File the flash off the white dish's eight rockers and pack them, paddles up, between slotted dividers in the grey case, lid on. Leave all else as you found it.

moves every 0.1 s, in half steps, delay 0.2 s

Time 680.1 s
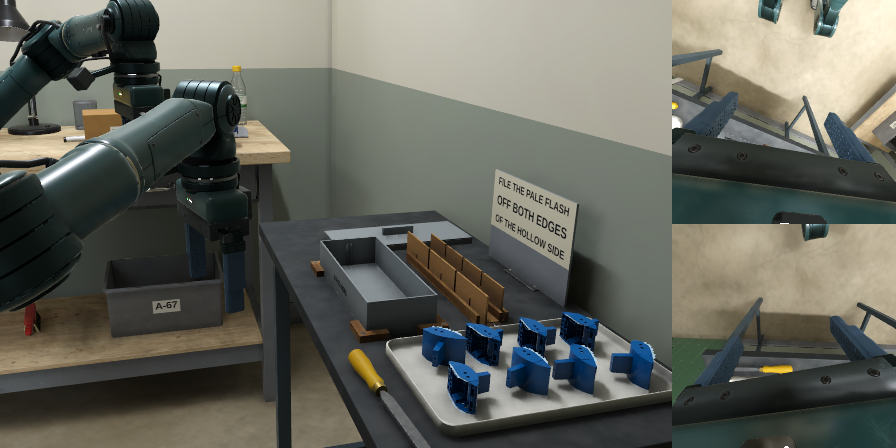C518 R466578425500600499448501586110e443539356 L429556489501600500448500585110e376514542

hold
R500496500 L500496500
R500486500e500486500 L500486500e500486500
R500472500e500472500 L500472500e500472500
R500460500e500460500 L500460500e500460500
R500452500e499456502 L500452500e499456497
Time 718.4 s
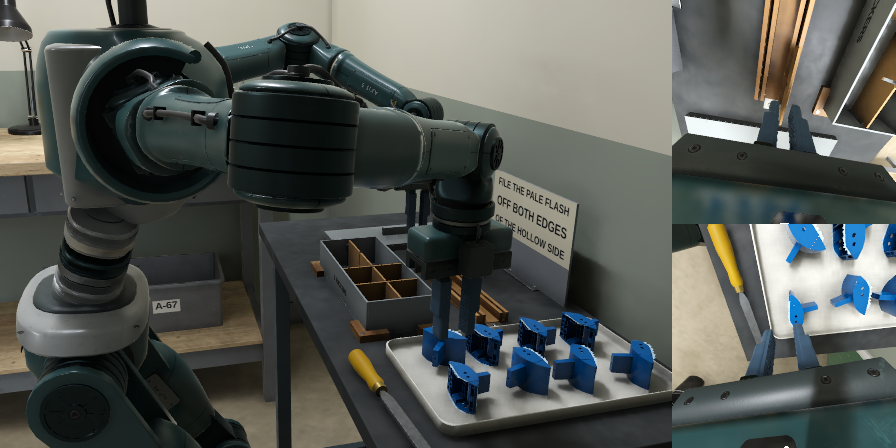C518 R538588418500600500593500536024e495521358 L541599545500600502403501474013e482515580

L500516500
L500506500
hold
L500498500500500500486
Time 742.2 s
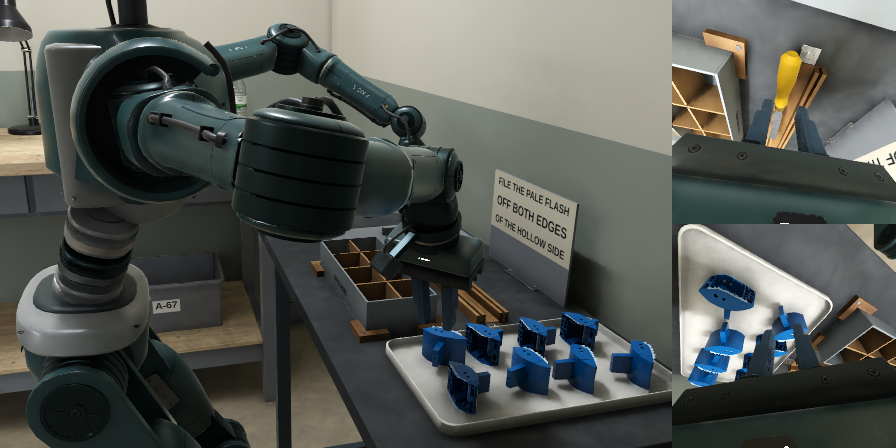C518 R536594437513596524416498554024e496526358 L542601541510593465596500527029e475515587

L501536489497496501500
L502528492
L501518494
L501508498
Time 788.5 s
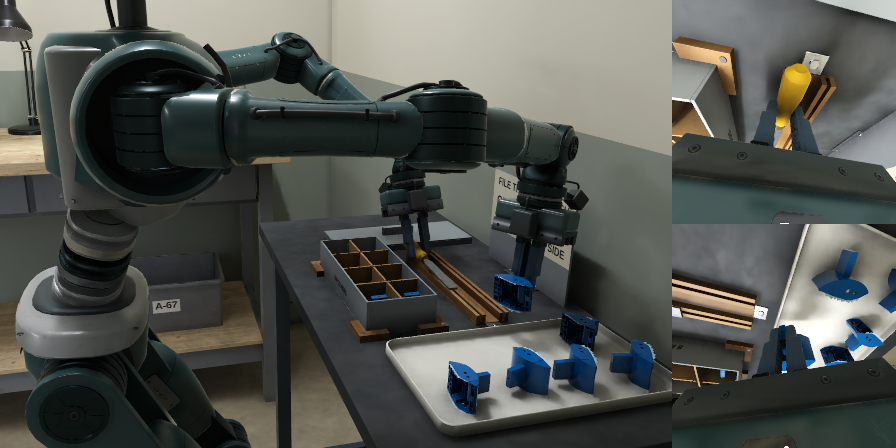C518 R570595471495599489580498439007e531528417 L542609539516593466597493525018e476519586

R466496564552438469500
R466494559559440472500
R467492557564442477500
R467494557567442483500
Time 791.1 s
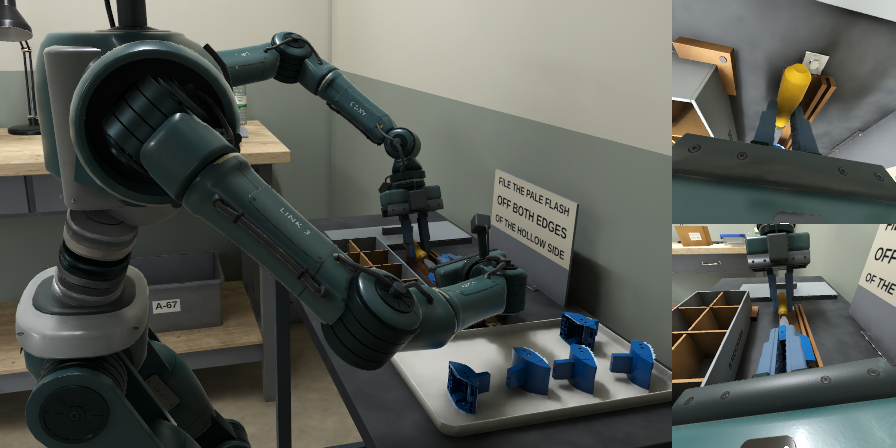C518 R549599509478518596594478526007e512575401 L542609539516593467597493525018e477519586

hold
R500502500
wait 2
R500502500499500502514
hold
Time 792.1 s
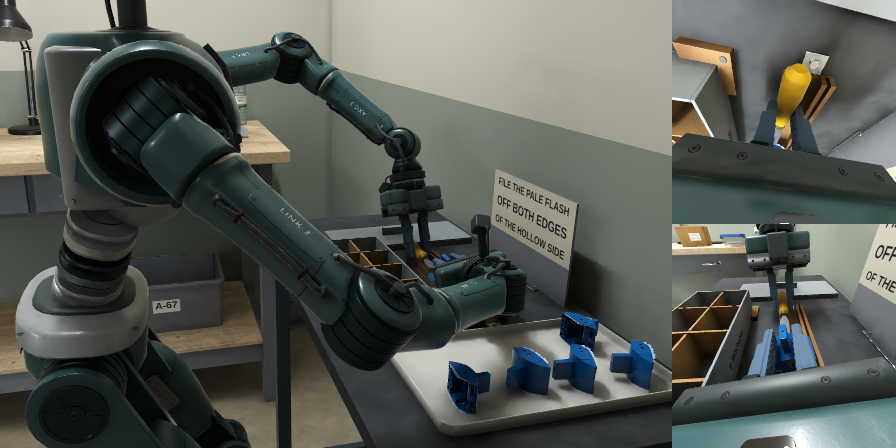C518 R549599509478518596594479526021e512575401 L542609539516593466597493525018e476519586

R500500500472506494500
R500502500453510487500
R500502500439512485500
R503502499431516482500
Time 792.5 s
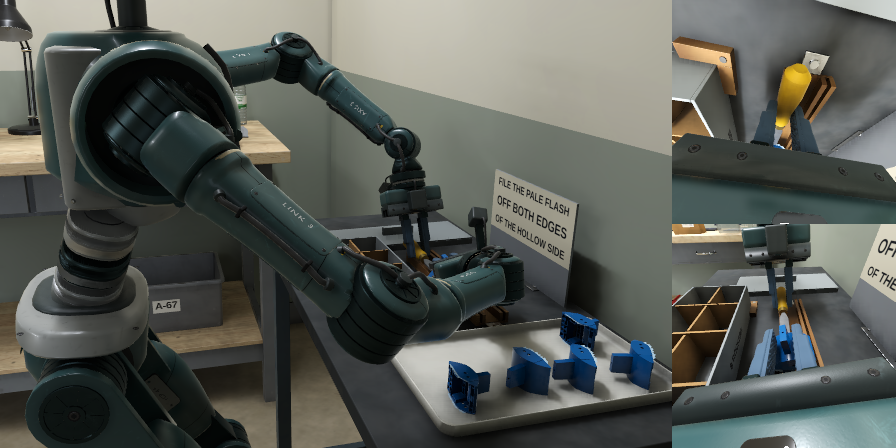C518 R549599509482532593594479526021e516567398 L542609539516593466597493525018e476519586

R502504496427516482500
R503508495422518482500
R505510494421520481500
R510508493423520480500
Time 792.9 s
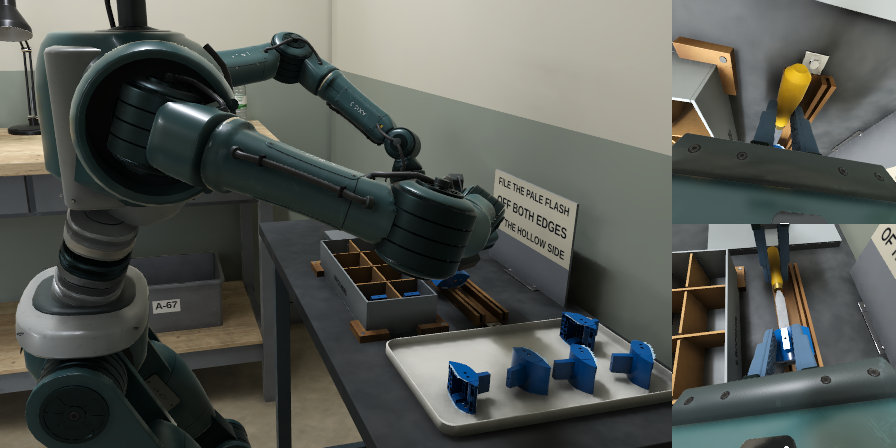C518 R549600508498574567594479526021e528540404 L542609539516593466597493525018e476519586

R510506493430518481500
R507504494445514486500
R503502497465508490479
R501502498482504496500
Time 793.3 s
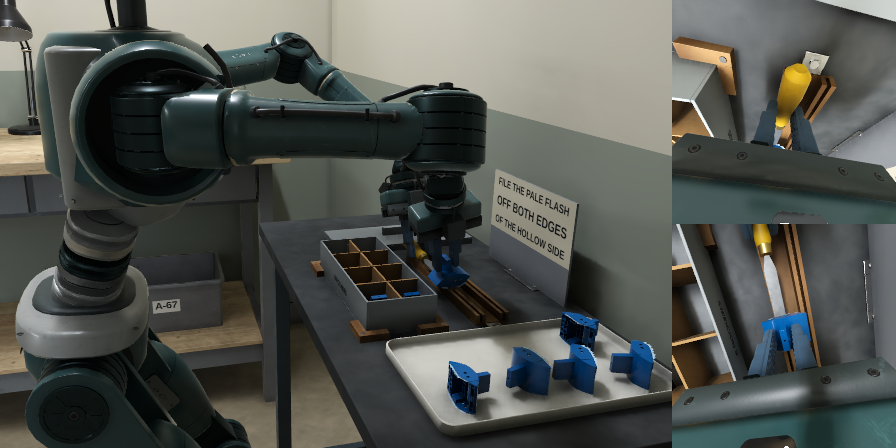C518 R551601506518596520594478525021e531526426 L542609539516593466597493525018e477519586

R500502500
hold
hold
hold
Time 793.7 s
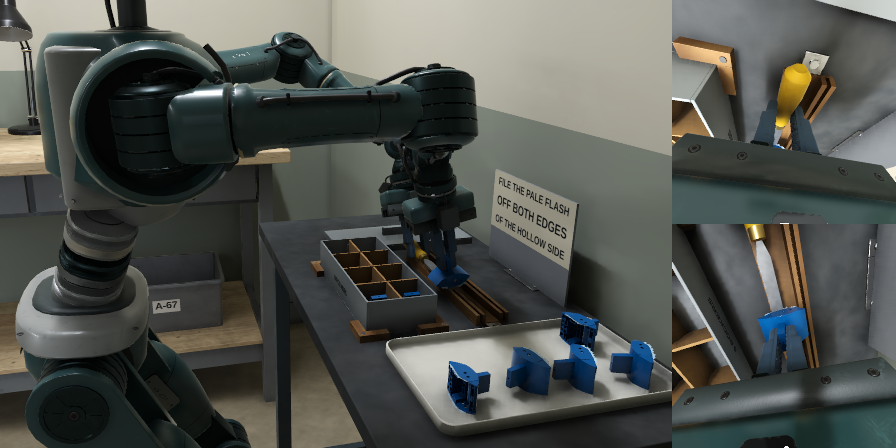C518 R552600506521597508594478524007e530525431 L542609539516593466597493525018e477518586

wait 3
R499504502
hold
hold
R500504515
R499504541502500501500
R498506563503500499500
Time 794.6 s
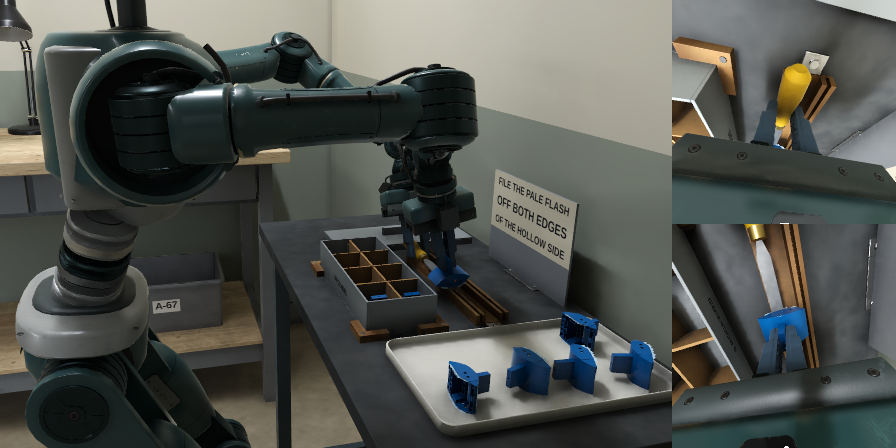C518 R551600507521597508594478524007e530525432 L542609539516593467597493525018e476519586

R498506572502500496500
R502506543
R510508493502500496500
R519510454
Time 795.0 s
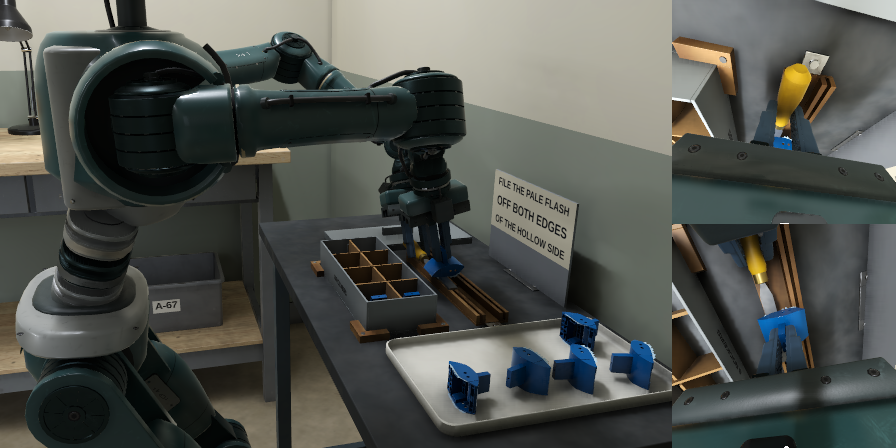C518 R551600518523597509594476524007e529527442 L542609539516593466597493525018e477519586

R524510434500500496500
R515508458
R500506509
R489504548498500504500
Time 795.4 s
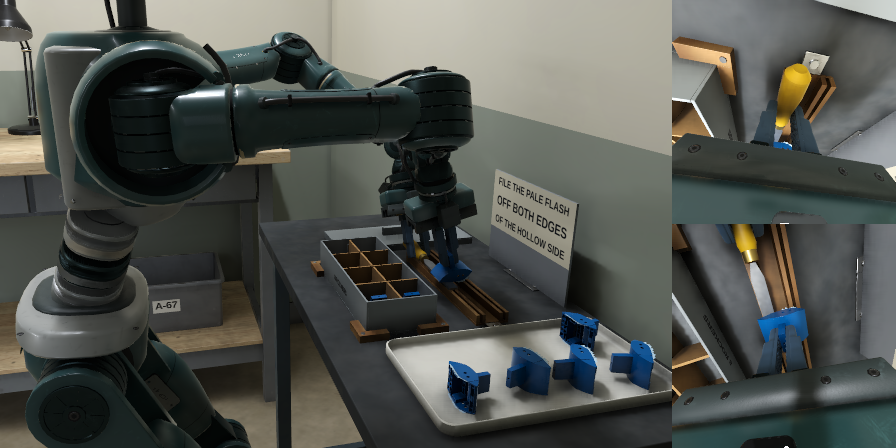C518 R554601509525596510593473524007e530526433 L542609539516593466597493525018e476519587

R483506565500500504500
R486506540500500504500
R496508489
R503508451501500503500
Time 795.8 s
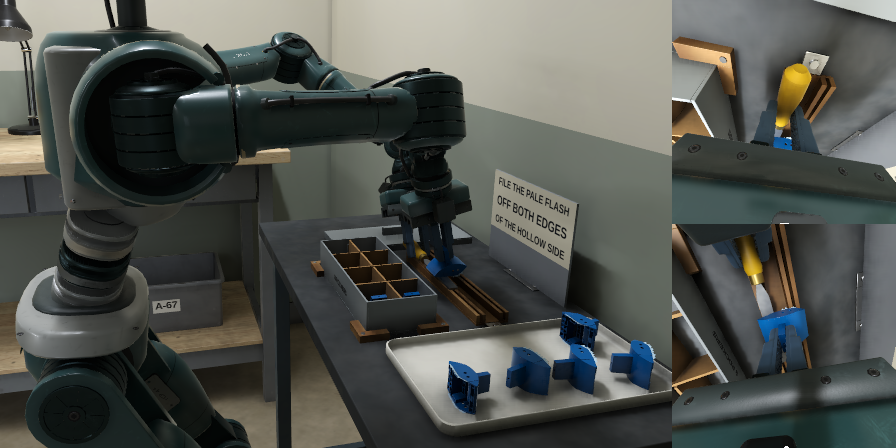C518 R552600518523597509594475524007e529527440 L542609539516593466597493525018e476519587

R508508431498500504500
R500508456
R488504508498500504500
R477504545
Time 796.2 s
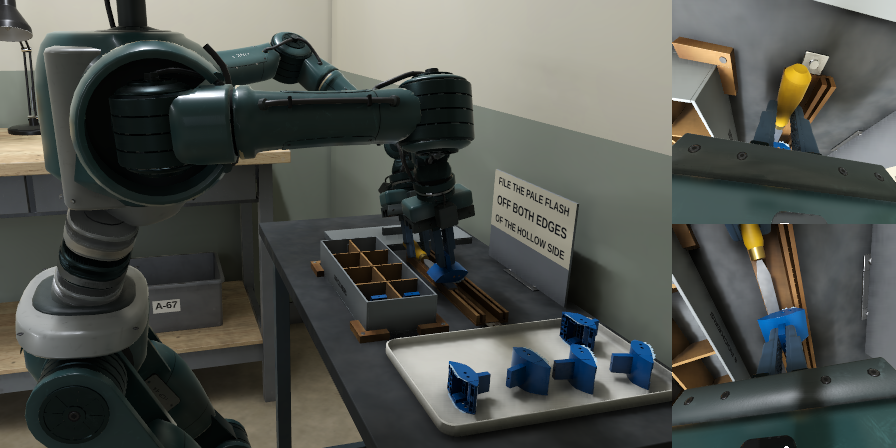C518 R552601508522597510594477524007e530526432 L542609539516593466597493525018e476519587

R472504562
R479506536497500505500
R496506489497500512500
R509506451496498518500
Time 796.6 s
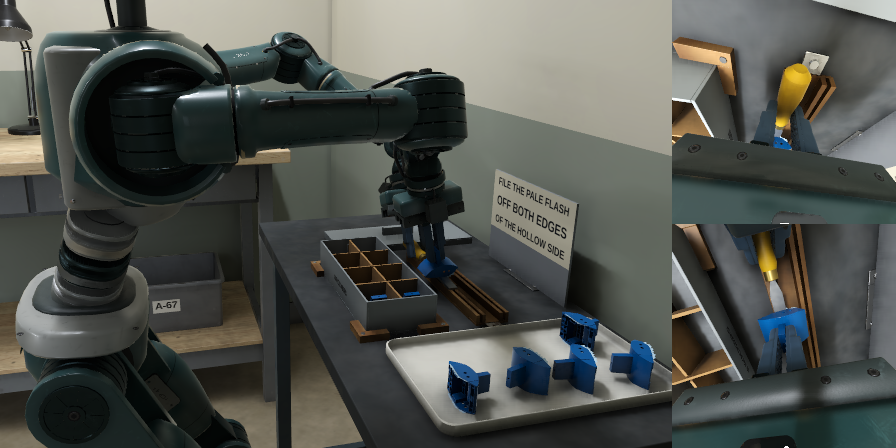C518 R547600517520598508595478524007e529527441 L542609539516593466597493525018e476519587

R518508433494500522500
R512506459493500525500
R500506509490500531500
R491506549489498534500
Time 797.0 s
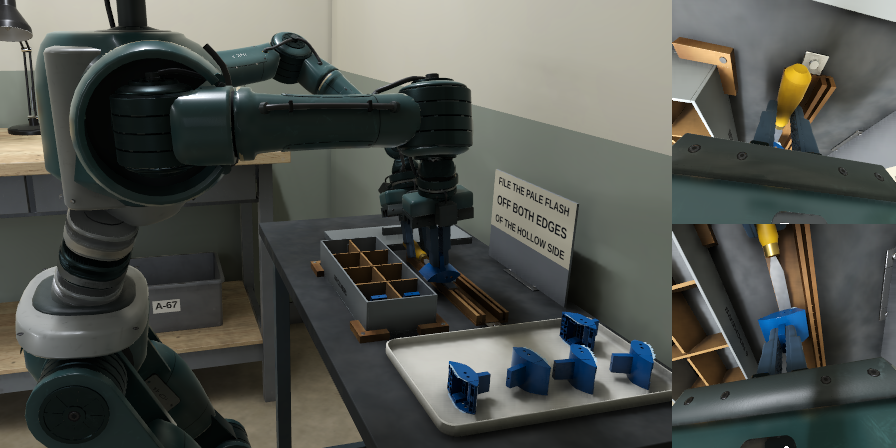C518 R549601508506600505597493525007e530528434 L542609539516593466597493525018e476519587

R485508566491498538500
R490510541493498534500
R499512493495498526500
R508512458496498522500
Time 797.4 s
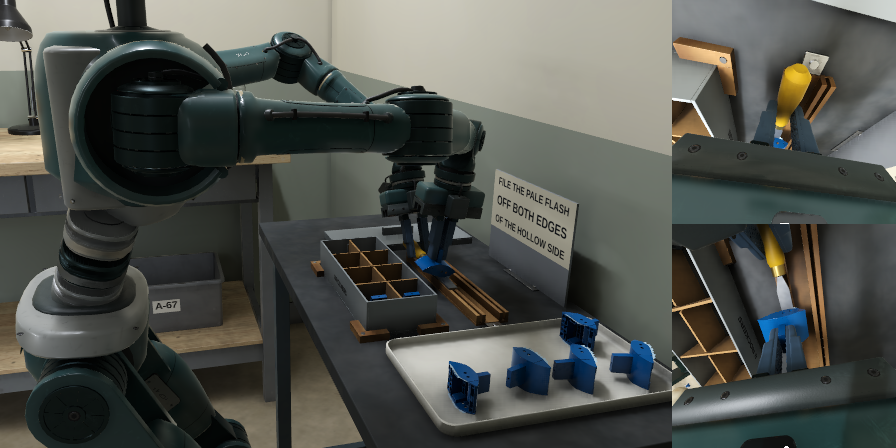C518 R547599516481598498595519525007e526534451 L542609539516593466597493525018e476519586

R515514434494500522500 L500510500
R513512458494500517500
R501508507495500511500
R490508546495500506500
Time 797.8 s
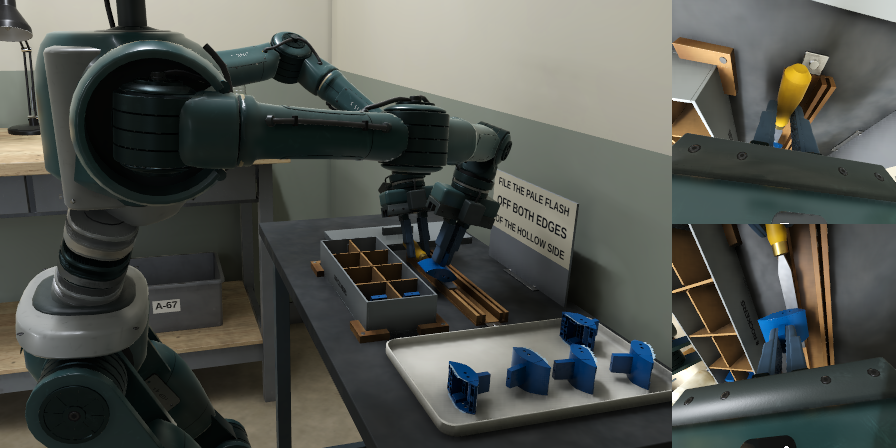C518 R549600508467594496591533525007e526536449 L542609539516593466597493525018e476519587

R483508565498500504500
hold
R501508494502498496500
R514508456503500495500
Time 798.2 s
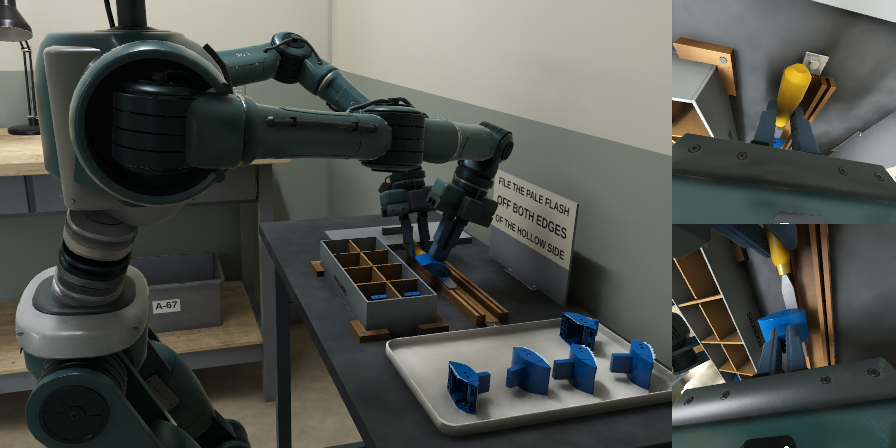C518 R547599516464593493590536524007e519538463 L542609539516593466597493525018e477519586

R519508434502502492500
R515506448
R509504471
R503504493500500500500
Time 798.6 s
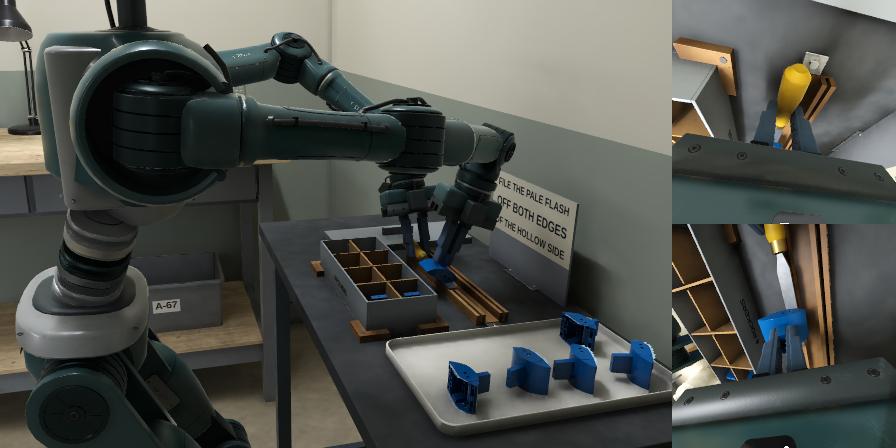C518 R550600507468595495592532525007e527536448 L542609539516593466597493525018e476519587

hold
hold
R500490500500498500500
R499478497501494498500
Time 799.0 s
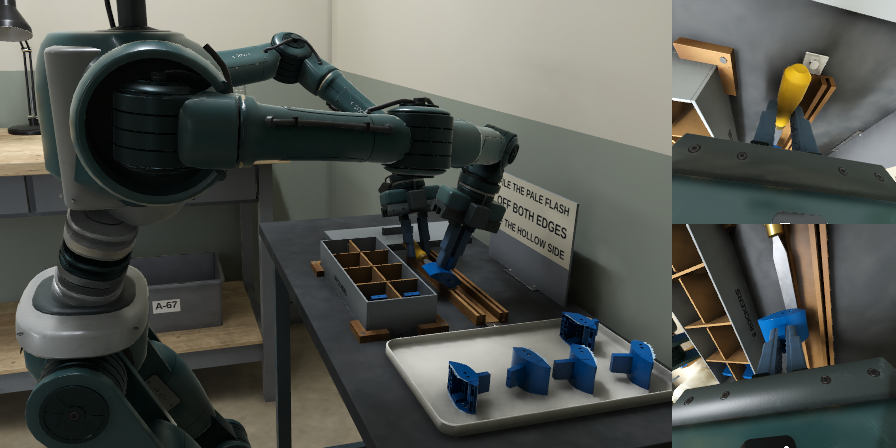C518 R550600506468595495592532525007e527536446 L542609539516593466597493525018e476519587

R493464497503482495500
R485460493504468491500 L500508500
R476462489507450485500
R472468485511436481500 L500510500
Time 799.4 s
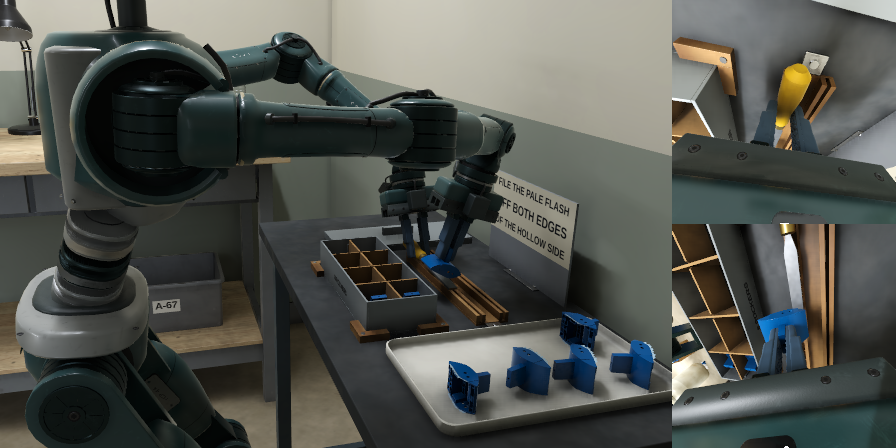C518 R548594505473596493589528537007e528532443 L542609539516593466597493525018e476519587

R464480483515426481500
R462490482517420482500
R462498482521418483500
R462500482524418487500
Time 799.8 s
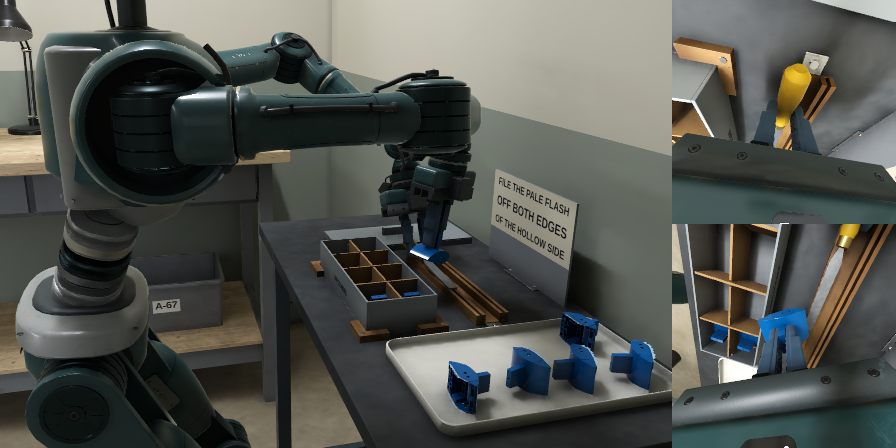C518 R541589501491599493561511578007e530526433 L542609539516593466597493525018e476519587

R462500482527418490500
R464502483525422494500
R469504486521432497500
R475504488519444498500e496510456
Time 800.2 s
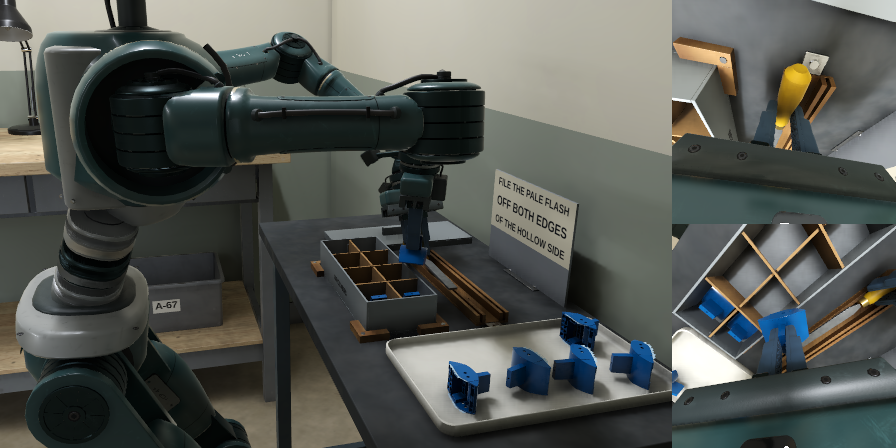C518 R533589498499600508507492599007e531527419 L542609539516593466597493525018e476519587

R482504492513460500500e497504468
R489504495508476502500
R496504500504488502500
R500502500
